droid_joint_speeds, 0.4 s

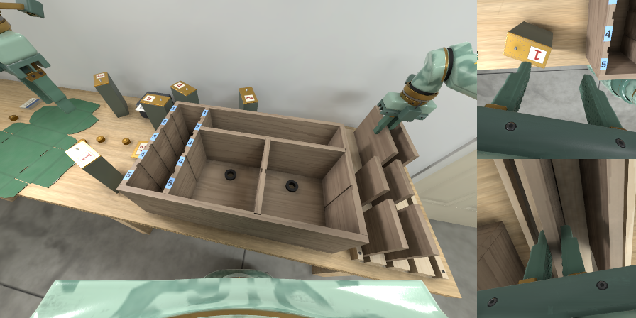R joints 94 57 -92 65 -120 101 -11, 554 -471 144, 0 2 -100, -21 -98 -2, 12. L joints 123 67 -96 101 151 -131 55, 454 377 329, 0 -1 -100, -47 -88 1, 58. Torso joints 308. Base. Head 0 54. Camera 151 0 547, 58 0 -81, 0 -100 0

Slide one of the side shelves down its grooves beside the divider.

[0.36, 0.02, -0.08, 0.03, -0.10, 0.39, -0.17, 1.00, 0.00, 0.00, 0.00, 0.00, 0.00, 0.00, 0.00, 0.48, 0.000, 0.000, 0.000, 0.000, 0.00, 0.00]
